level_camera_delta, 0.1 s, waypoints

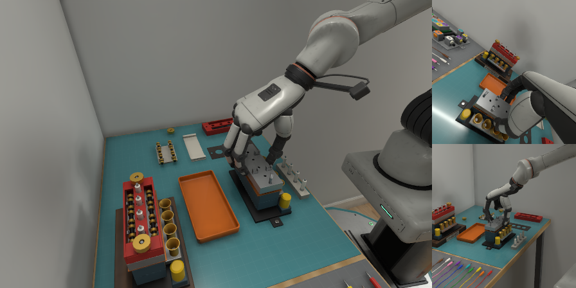R 97 366 428, -1 100 0, -95 -1 -30, 48, tips 21 32 176, 33 101 178, 9 101 178, -15 61 80, -31 59 72. Base. Camera 462, 1 59 81, 100 -1 0

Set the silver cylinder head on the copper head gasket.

R500503500500500500486t503537489i498481495m499482493r500500500l501499501 B500500500
